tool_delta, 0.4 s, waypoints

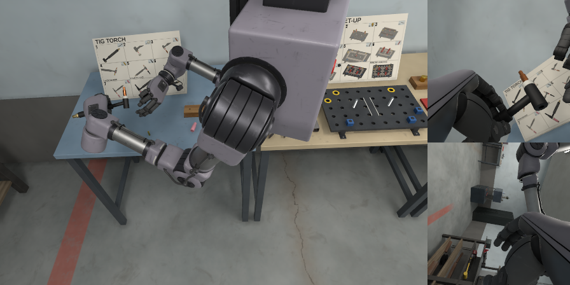R -330 719 765, -86 42 -28, 21 -21 -96, 49, tips 15 16 124, 23 79 125, 5 80 125, -11 40 66, -27 38 59. L -441 685 747, -16 71 69, 16 71 -69, 14, tips 16 -30 124, 22 -60 125, 5 -60 125, -12 -59 121, -30 -55 109. Base. Camera 1803, -6 78 63, 100 7 0

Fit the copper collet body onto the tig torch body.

R405481504486482449476t500510500i499489500m500488500r500500500l500500500 L449466448484467545486t506461481i498523490m500511495r499502499l500500500 B500500500
